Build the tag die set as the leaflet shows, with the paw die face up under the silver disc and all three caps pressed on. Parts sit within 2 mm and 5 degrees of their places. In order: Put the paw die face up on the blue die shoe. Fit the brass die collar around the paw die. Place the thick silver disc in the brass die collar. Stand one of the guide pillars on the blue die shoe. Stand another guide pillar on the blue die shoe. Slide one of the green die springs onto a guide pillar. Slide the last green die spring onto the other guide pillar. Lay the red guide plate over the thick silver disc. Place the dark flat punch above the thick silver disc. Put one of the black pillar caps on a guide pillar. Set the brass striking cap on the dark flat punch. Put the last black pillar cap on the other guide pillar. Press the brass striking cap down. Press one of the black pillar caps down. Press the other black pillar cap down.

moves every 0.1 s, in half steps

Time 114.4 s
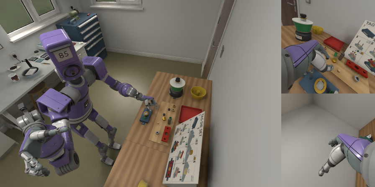C546 R430599293598484486485492401096t515488623i521606624m504606625r487607622e396682309 L512733425537566434413500451017t515476624i515430626m506457574r490460566e423729498

L605540487496500498500e550494464
L602542487498500497500e551492461
L598538487498498497500e550488459
L577530489e541490465
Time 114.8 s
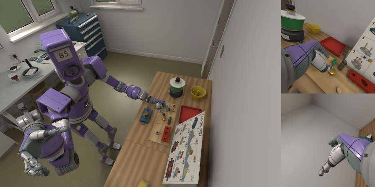C546 R430598293598484486485492401096t515488623i521606624m504606625r487607622e396682309 L533741423538564433413500450017t515476624i515430626m506457574r490460566e434727490

L549520491499500498500e526492475
L523512494e513496487
hold
hold
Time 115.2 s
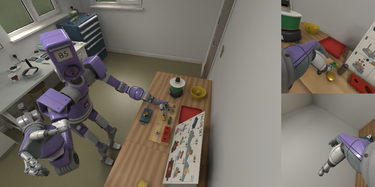C546 R430599293598484486485492401096t515488623i521606624m504606625r487607622e396682309 L537743422538563433413500451017t515476624i515430626m506457574r490460566e438726487

hold
hold
L507510488
L513518479
L514522474
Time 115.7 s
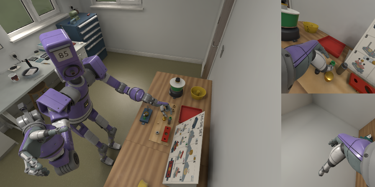C546 R430599293598484486485492401096t515488623i521606624m504606625r487607622e396682309 L539745419538563433413500451017t515476624i515430626m506457574r490460566e438726484

L514520474
L511516481
L508512487
L503506493
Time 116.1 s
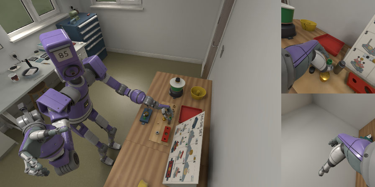C546 R430599293598484486485492401096t515488623i521606624m504606625r487607622e396682309 L541749415538563433413500451017t515476624i515430626m506457574r490460566e440726479

hold
hold
L500500500
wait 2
Lt500497500i500503500
Lt500495500i500505500
Li500506500
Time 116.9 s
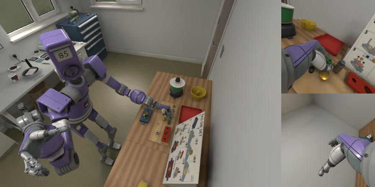C546 R430599293598484486485492401096t515488623i521606624m504606625r487607622e396682309 L541749415538563433413500451014t515473624i516432626m506457574r490460566e440726479

Lt500495500i500506500
Lt500496500i500506500
Lt499496500i500506500
Lt500498499i500504499
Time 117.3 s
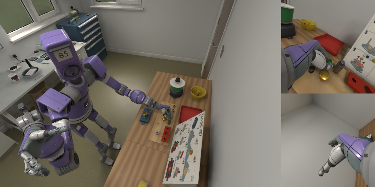C546 R430599293598484486485492401096t515488623i521606624m504606625r487607622e396682309 L541749415538563433413500451008t515470625i515437626m506456574r490460566e440726479

Lt500494498i501507497m500500498r500500498
L500498500t501492497i501507497m500500497r500500497
L495478503t501491498i501508498r500500497
L484458508m500500497r500500497
